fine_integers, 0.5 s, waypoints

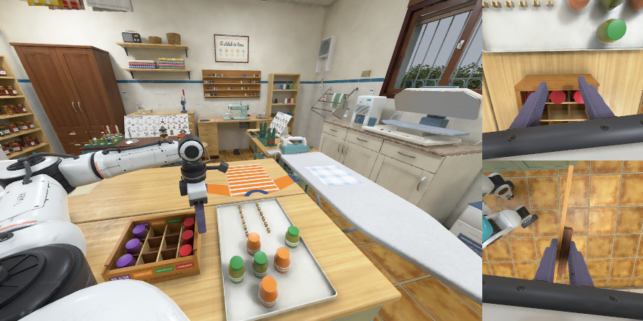R 339 -300 296, 0 -1 -100, 73 -69 0, 19. L 319 444 139, 0 0 -100, -43 -90 0, 58. Base. Head 46 25. Camera 135 66 543, 63 65 -42, 72 -70 0
33905,-29998,29604,28790,12422,-31,1924,31864,44444,13878,30637,-6937,-42,5839,0,0,0,7977,4294

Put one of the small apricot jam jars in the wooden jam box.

33867,-30010,29642,28795,12430,-23,0,44194,31751,10660,31277,-2895,-68,5837,0,0,1,7952,4303
